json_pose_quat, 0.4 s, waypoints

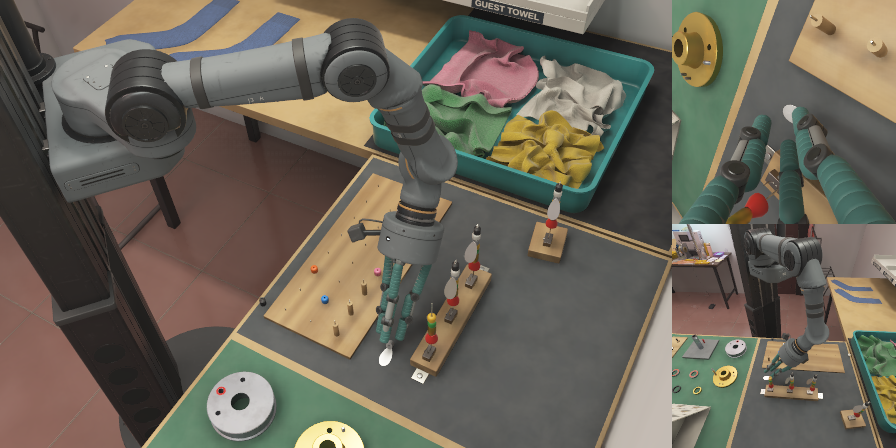R 394 -353 853, -41 -43 -80, -37 89 -28, 25. Base. Camera 185 -996 1908, 14 64 -75, 95 -31 -9
{"arm": {"position": [0.394, -0.353, 0.853], "rotation": [0.249, 0.145, -0.939, 0.189], "gripper": 0.025}, "base": [0.000, 0.000, 0.000]}

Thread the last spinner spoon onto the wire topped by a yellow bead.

{"arm": {"position": [0.399, -0.350, 0.848], "rotation": [0.395, 0.126, -0.855, 0.311]}}
